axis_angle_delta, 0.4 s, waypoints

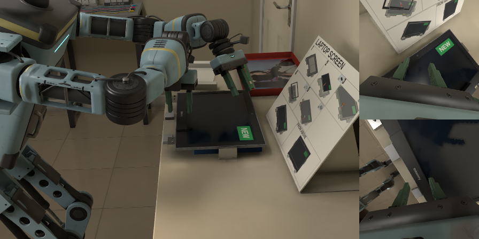R 502 -35 77, 1 1 -100, 97 -23 1, 50. L 696 15 107, 36 -48 -80, -75 -65 5, 50. Base. Camera 539 -1260 657, -3 89 -45, 100 1 -5

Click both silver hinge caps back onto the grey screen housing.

right position: -1.6 -4.1 0.4; rotation: -0.01 0.02 -1.00 25.9
left position: -11.7 5.5 -0.4; rotation: 0.30 0.56 0.77 25.2
base: 0.0 0.0 0.0
